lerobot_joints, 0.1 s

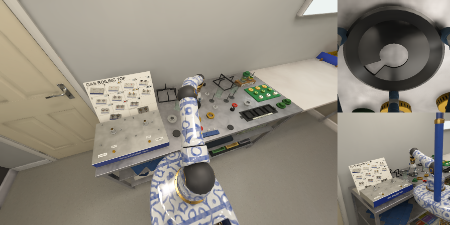R joints 10 69 -41 56 41 67 92, 606 -288 878, 0 0 -100, -74 -67 0, 131, tips 0 -74 147, 64 36 147, -64 37 147. Torso joints 576. Base. Camera 13 128 1595, 61 -19 -77, -31 -95 0
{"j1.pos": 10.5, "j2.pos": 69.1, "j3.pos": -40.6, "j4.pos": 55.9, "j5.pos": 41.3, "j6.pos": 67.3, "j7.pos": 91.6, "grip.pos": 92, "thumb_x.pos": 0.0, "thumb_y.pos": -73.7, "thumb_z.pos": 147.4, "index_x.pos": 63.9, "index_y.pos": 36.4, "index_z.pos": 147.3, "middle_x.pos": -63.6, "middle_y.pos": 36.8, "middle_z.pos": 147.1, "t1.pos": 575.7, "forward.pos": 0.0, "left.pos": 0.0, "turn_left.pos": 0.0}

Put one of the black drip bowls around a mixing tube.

{"j1.pos": 10.4, "j2.pos": 68.3, "j3.pos": -40.7, "j4.pos": 56.0, "j5.pos": 40.9, "j6.pos": 68.0, "j7.pos": 91.3, "grip.pos": 82, "thumb_x.pos": 0.0, "thumb_y.pos": -59.3, "thumb_z.pos": 149.6, "index_x.pos": 43.8, "index_y.pos": 25.4, "index_z.pos": 150.7, "middle_x.pos": -42.9, "middle_y.pos": 25.2, "middle_z.pos": 150.5, "t1.pos": 575.7, "forward.pos": 0.0, "left.pos": 0.0, "turn_left.pos": 0.0}
